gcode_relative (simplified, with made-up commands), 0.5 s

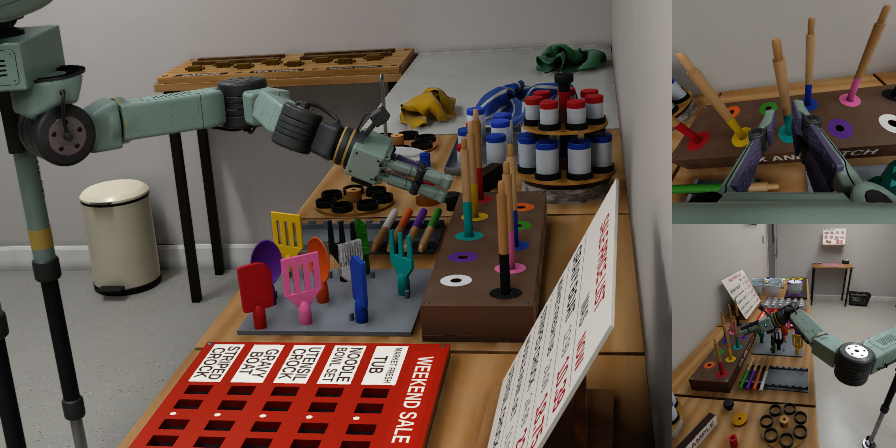R 900 -149 146, 91 -7 -40, -13 -98 -13, 20. Base. Camera 948 -1878 655, -12 94 -31, 99 10 -8

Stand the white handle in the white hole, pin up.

G91 G1 X-58.3 Y21.3 Z-2.3 A27.2 B20.1 C-5.8 S19.9
